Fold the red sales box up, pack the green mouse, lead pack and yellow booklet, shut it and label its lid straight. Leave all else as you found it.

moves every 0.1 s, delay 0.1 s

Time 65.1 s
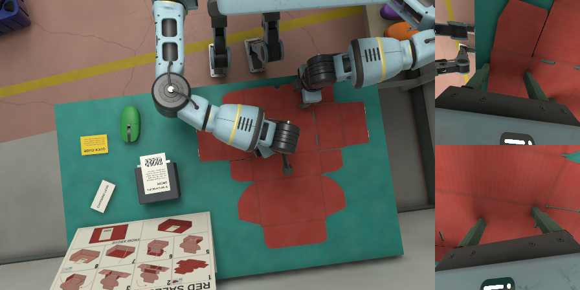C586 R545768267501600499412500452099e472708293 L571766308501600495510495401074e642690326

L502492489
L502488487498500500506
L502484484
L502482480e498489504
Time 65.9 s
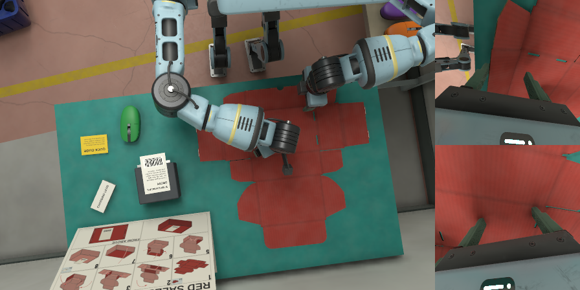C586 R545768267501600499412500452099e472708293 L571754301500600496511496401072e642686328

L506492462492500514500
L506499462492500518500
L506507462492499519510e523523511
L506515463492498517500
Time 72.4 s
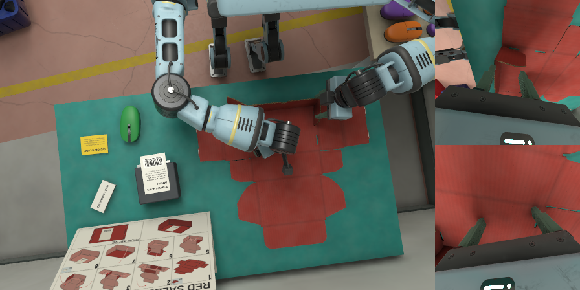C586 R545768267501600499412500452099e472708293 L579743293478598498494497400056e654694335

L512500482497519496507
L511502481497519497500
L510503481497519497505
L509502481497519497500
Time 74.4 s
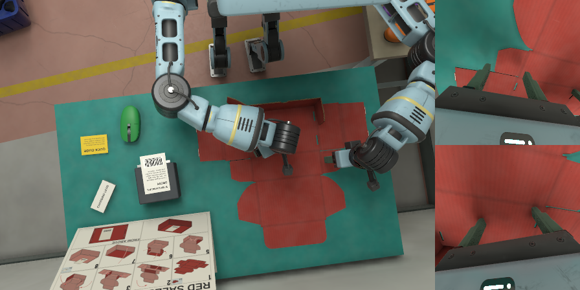C586 R545768267501600499412500452099e472708293 L597762255493600500401493489070e639708321

L500522496
L500509498
L500509498
hold
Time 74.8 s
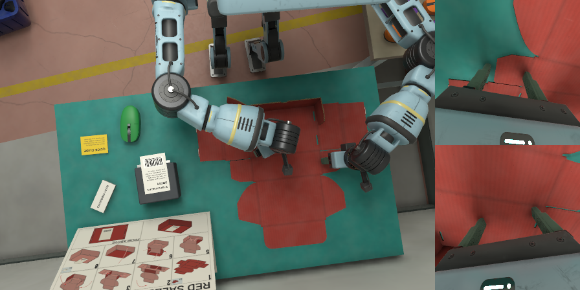C586 R545768267501600499412500452099e472708293 L597766254495600499401495490070e639710320

hold
R498521501 L494506499
R499519500 L490504499
R499518500 L487503499
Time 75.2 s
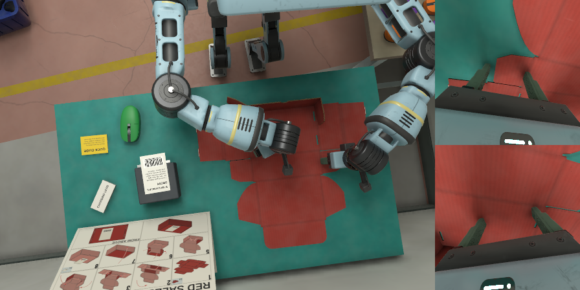C586 R545768267501600499412500452099e472708293 L596766254496600499401496490072e638710320

L488503499
L493501499
L494499499
L494496499
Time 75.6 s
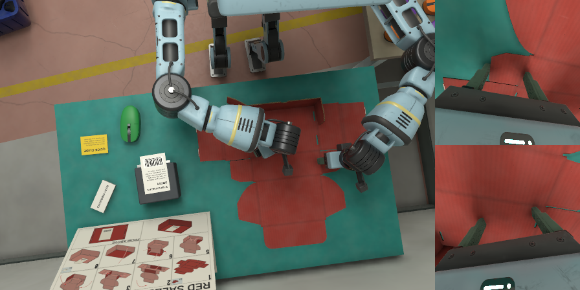C586 R545768267500600500412500452099e472708293 L595766254495600499401495489072e637710319

L494493499
L493489499
L491486499
L488483498e494488498
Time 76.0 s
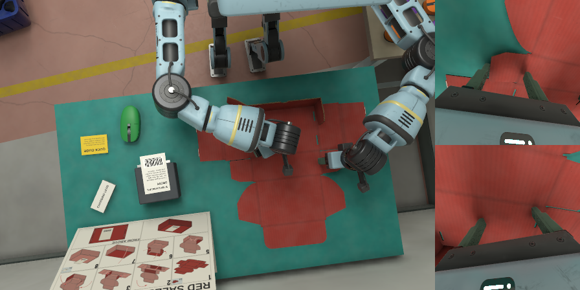C586 R545768267500600500412500452099e472708293 L594761254495600499401495489073e637708319

L484482498
L479483497
L474486497500500504500
L460492495500500510500
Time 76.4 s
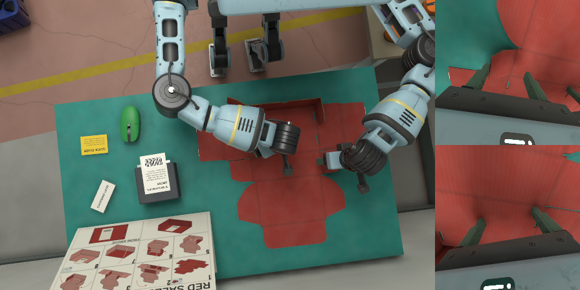C586 R545768267500600500412500452099e472708293 L588752254495600499401495489073e633702318

L448502494499501516500
L447523495499501520506
L459542496500500521500
L482548498501499514500
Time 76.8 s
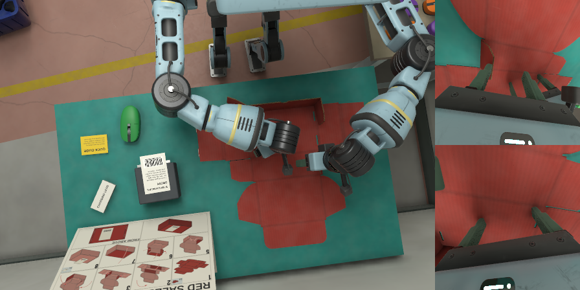C586 R545768267501600499412500452099e472708293 L569756252474597498404474490070e628709315

L490523497499500510500
L496510498
hold
hold
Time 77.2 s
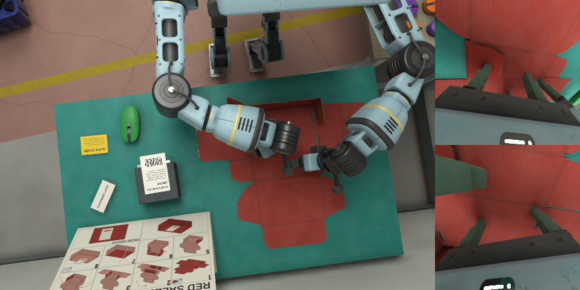C586 R545768267501600499412500452099e472708293 L567761252467594496406467490070e630713315

L501497498
L506488499
L519479506500500500500
L531477516500500498500e529484516
L538484525500500496500e537485523
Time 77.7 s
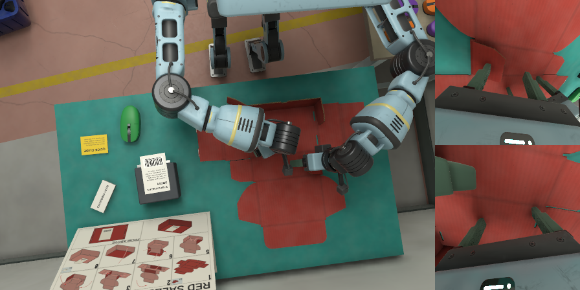C586 R545768267501600500412500452099e472708293 L572754254467594496406467491070e637709319

L540493530501500495509
L542499530502500493500
L543503529502500491500
L544505528501500491500
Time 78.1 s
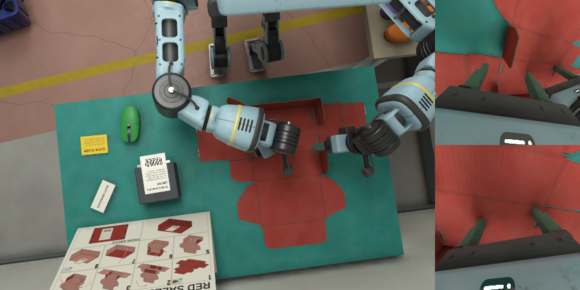C586 R545768267501600500412500452099e472708293 L590751268475597497404475490079e652706330

L545507527501500491495
L546509524502500491500e525498528
L545512521502500492492e521499526
L535524516501500494500e518506523
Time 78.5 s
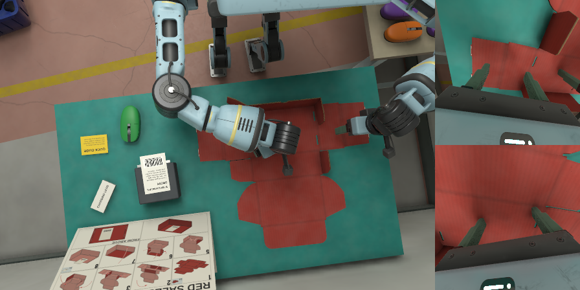C586 R545768267501600500412500452099e472708293 L609754280488599498401488490070e663706342

L523534511501500496500
L512531504
L504520500
L500510498
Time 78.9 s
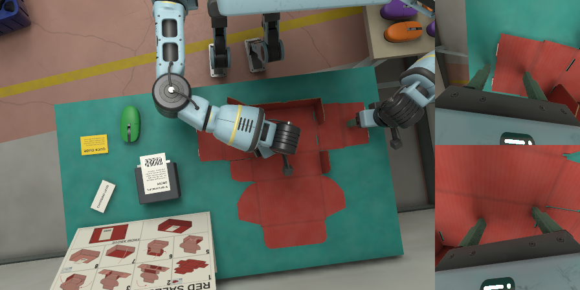C586 R545768267501600500412500452099e472708293 L618766284493600499401493490070e666710346

hold
hold
L494504498
L488504498
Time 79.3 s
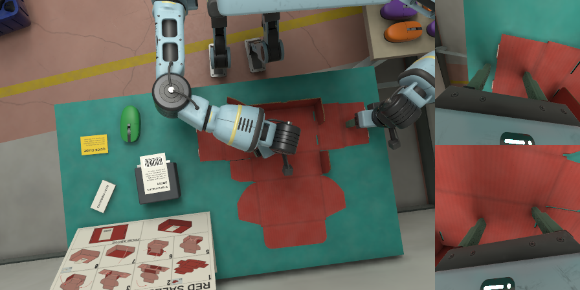C586 R545768267501600499412500452099e472708293 L618766284494600499401494490071e666710346

L486504498
L488503498
L492501498
L494499498
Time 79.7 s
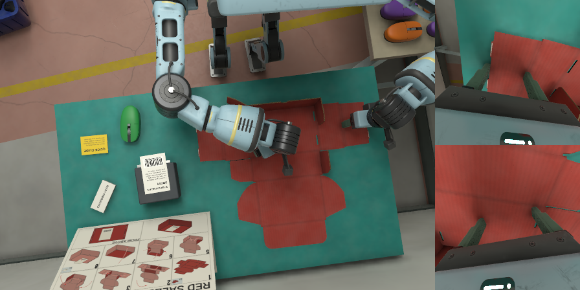C586 R545768267500600500412500452099e472708293 L615766284495600499401495489073e665710344

L494496498
L493491498
L490484498
L485477497
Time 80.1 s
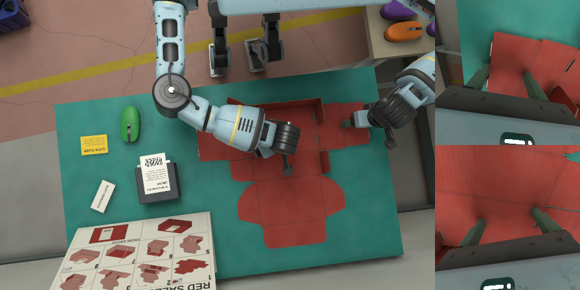C586 R545768267500600500412500452099e472708293 L614764284495600499401495489073e664709344

L477472496500501502507
L473474496500501503510e489486488
L490493497500501503504e499494498
L516513500
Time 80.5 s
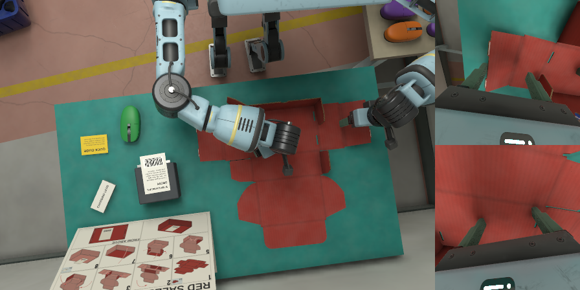C586 R545768267501600500412500452099e472708293 L608752284495600500401495490085e661704341

L522530501
L516534500
L506527499
L498514498
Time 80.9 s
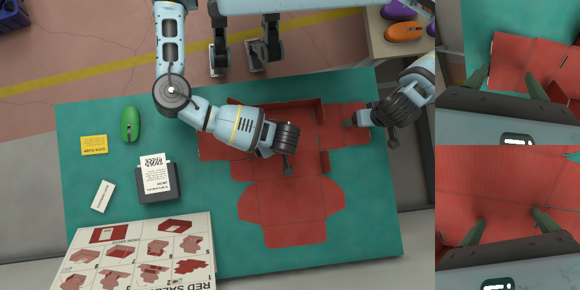C586 R545768267501600500412500452099e472708293 L615764285494600500401494490079e665710345

L493506497
L491501497
L493493497
L493486498500500501486
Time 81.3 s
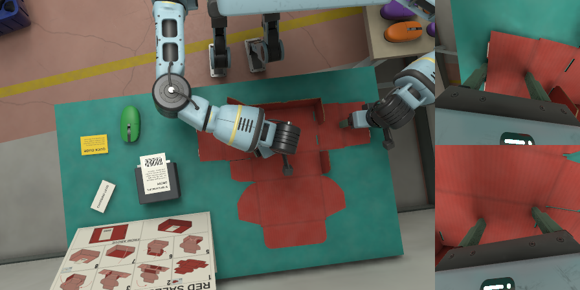C586 R545768267500600500412500452099e472708293 L613765284494600499401494490081e664710343

L492481498
L491478498500501501468e496488496
Re500504500 L485477497e495487493
L480481496500501502475e492491491
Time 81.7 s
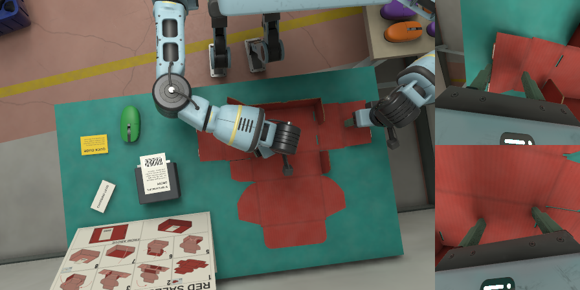C586 R545768267500600500412500452099e472707293 L612756284495600499401495490050e663705342

L485490496501500500500e491493491
L491499497501500497479
L493503497500500496500
L493504498500500496500
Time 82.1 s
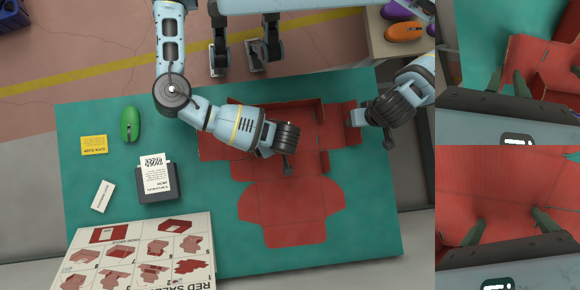C586 R545768267500600500412500452099e472707293 L606752283497600500401497490014e659703338

hold
hold
hold
hold
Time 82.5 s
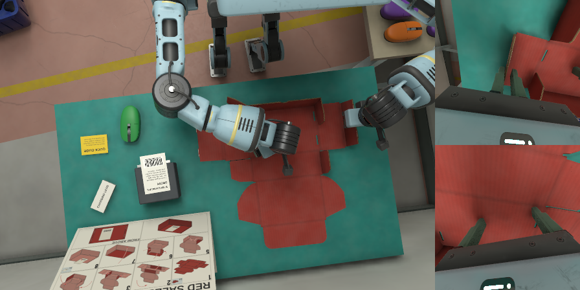C586 R545768267500600500412500452099e472707293 L605753283500600500400500490014e658702337

L500501498501500500486
hold
L500502498500500500500
L500502498
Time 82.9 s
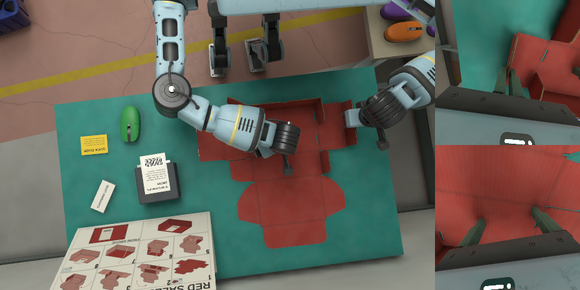C586 R545768267501600500412500452099e472707293 L605753283500600500401500490003e658702337

L499500498
L497493498500500498500
L493484497501500495500
L485475496501500491500
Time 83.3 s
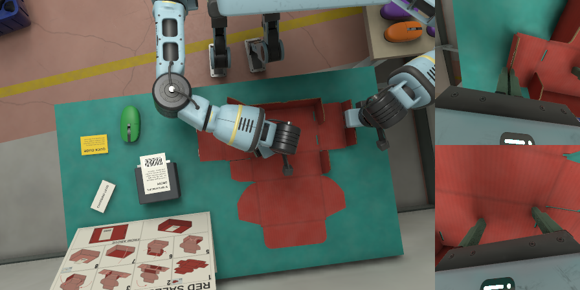C586 R545768267500600500412500452099e472707293 L604750283503600500401503489003e656700335

L477470495501501488500
L468471495501501488500
L463477494501501488500e456474477
L459484494501501488500e449469480
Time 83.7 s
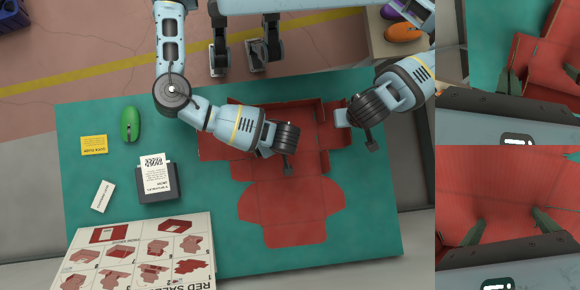C586 R545768267500600500412500452099e472707293 L594738282521598503403522490003e640690325

L460491495501501489524e449475483
L475497496500501494500
hold
hold
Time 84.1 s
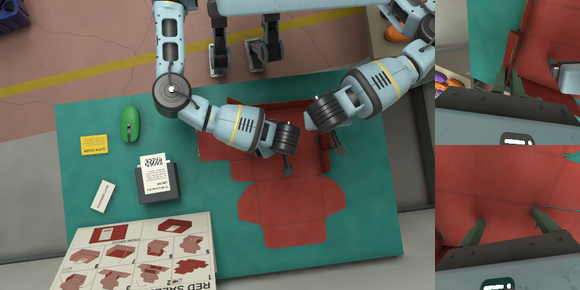C586 R545768267501600499412500452099e472707293 L581734281534594504407535490026e626683321

L501500498500500501504
R499516500500503501500 L503492498500500503500
R499514501500507501500 L505485498499500507516
R498509502501514500500 L501484498498500513500
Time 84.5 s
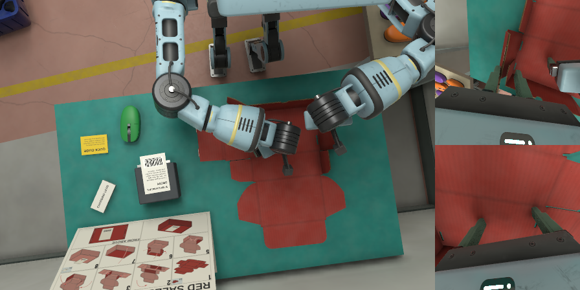C586 R545768267500600499411500454099e472707293 L582731281531595503405531490037e629683322

R497503502501520500497 L493489499499500517519
R496498504501522501500 L475502499499500517500
R493491504500521500496 L460517501499500515510
R490484503500520499500 L459532502499500510500e491515489
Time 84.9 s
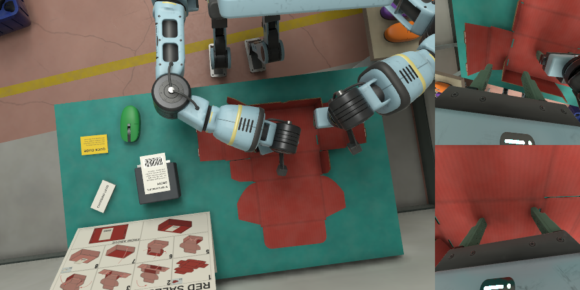C586 R544767268499600500402500478092e471705293 L575729281508600501401508490070e632686322

R484482502500520498489 L468542502499500506500e491517489
R473482501501519496500 L479550501e493522489
R465481500501519495490 L488554500e497525491
R467482502502518495500 L493555500500500501500e500526493
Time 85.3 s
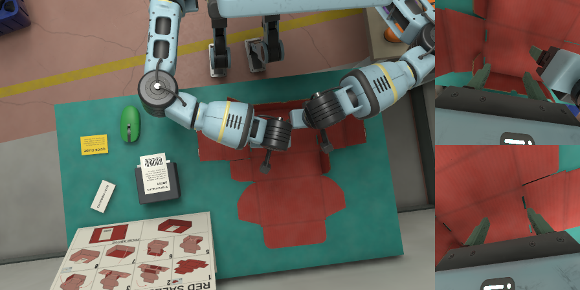C586 R534759269504600500400504507074e457701295 L563748281500600500401500490071e629695318

R476482506502518495492 L498552501
R486484511502518496500 L500538500
R492486516502518497492 L500523500
R495485519503519498500 L500513500
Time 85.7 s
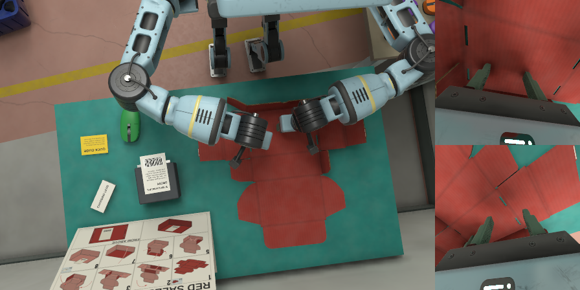C586 R525752272510599501407510534057e446698299 L562766281500600500401500490071e629703316

R495486519503519498493 L500516500
R494488520503518498500
R494490521503518498495e486491508
R494492522504519498500e488490508
